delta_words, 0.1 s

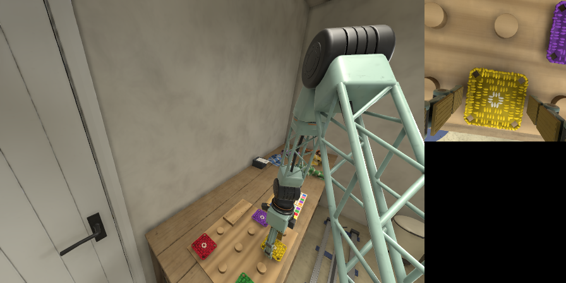R 311 730 492, 0 100 0, 71 0 70, 112. Base. Camera 776, 0 34 94, 100 0 0

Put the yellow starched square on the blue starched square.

R right 0 close 19 B500500500
